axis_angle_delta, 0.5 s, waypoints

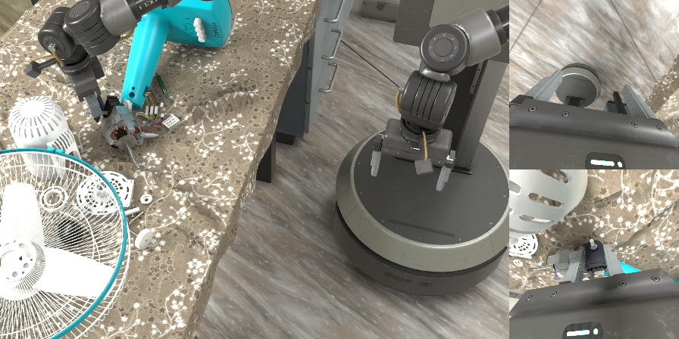R 469 -760 81, -5 7 -100, -74 -67 -1, 35. L 521 -83 143, 0 0 -100, 0 -100 0, 110. Camera 1344 -108 1160, -59 -19 -79, -29 96 -2

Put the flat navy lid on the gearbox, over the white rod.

right position: -1.0 1.1 -0.7; rotation: -0.74 -0.09 -0.67 0.6; gripper: 2.5
left position: 0.0 0.0 0.0
